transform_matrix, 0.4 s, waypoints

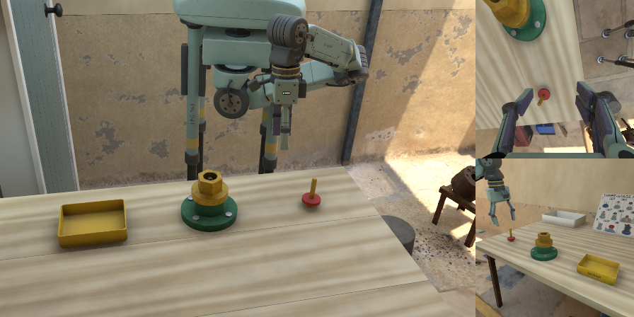R 591 122 156, 12 5 -99, -99 0 -12, 75. Camera 1602 6 728, -84 1 -54, -2 100 5
matrix: 0.008 -0.992 0.123 0.591 -0.999 -0.001 0.053 0.122 -0.053 -0.123 -0.991 0.156; gripper: 0.075

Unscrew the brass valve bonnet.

matrix: -0.598 -0.798 0.069 0.642 -0.799 0.601 0.022 0.048 -0.059 -0.042 -0.997 0.155
